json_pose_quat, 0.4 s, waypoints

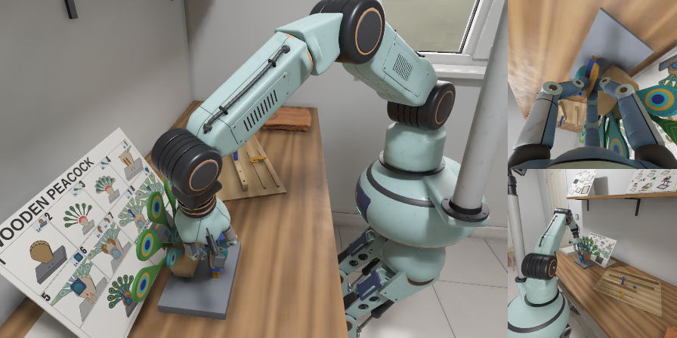R 441 368 135, 0 -30 -96, 100 -1 0, 0, tips 0 -13 146, 6 3 145, -5 2 146. Base. Camera 312 805 595, 9 -85 -52, -99 -11 2
{"arm": {"position": [0.441, 0.368, 0.135], "rotation": [0.105, 0.703, 0.696, -0.107], "gripper": 0.000, "thumb": [0.000, -0.013, 0.146], "index": [0.006, 0.003, 0.145], "middle": [-0.005, 0.002, 0.146]}, "base": [0.000, 0.000, 0.000]}

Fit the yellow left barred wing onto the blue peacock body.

{"arm": {"position": [0.443, 0.366, 0.132], "gripper": 0.005, "thumb": [0.000, 0.000, 0.138], "index": [-0.012, -0.007, 0.132], "middle": [0.014, -0.008, 0.133]}}
